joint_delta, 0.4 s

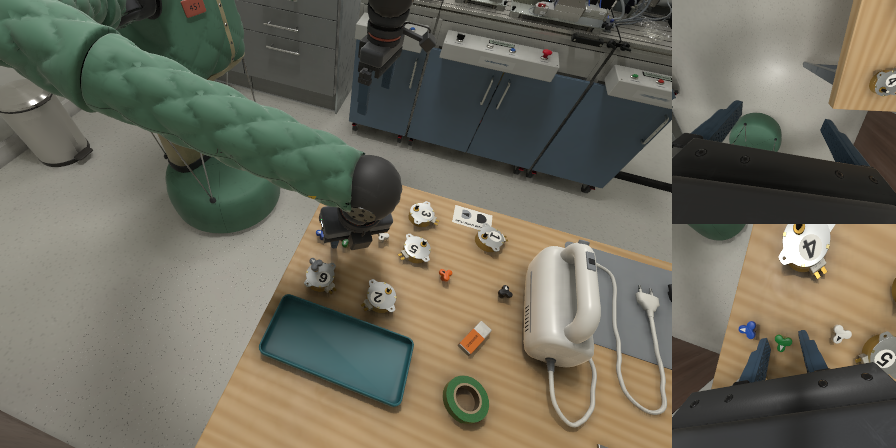R joints -60 137 41 77 132 -77 -118, 876 -433 24, -18 18 -97, 72 69 0, 40. L joints 94 15 -80 90 -87 101 -104, 767 -124 124, 0 0 -100, 0 -100 0, 110. Torso joints 449. Camera 1015 -765 560, -26 53 -81, 86 50 5

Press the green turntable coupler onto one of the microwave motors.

R499500501498501499499460
